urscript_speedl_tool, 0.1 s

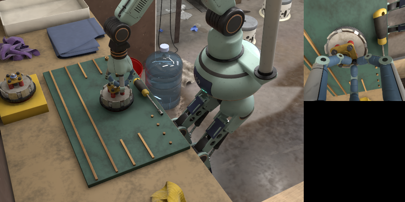R -115 836 1007, 1 100 0, 93 -1 -36, 15, tips 0 -16 133, 13 8 132, -14 7 132. Base. Camera 940, 0 67 74, 100 0 0

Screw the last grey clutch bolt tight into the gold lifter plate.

speedl(in_tool([0.000, 0.000, 0.000, 0.00, 0.01, -1.90]), a=5)
rq_move(229)
set_thumb([0.000, 0.000, 0.000])
set_index([0.000, 0.000, 0.000])
set_middle([0.000, 0.000, 0.000])
set_base([0.000, 0.000, 0.00])
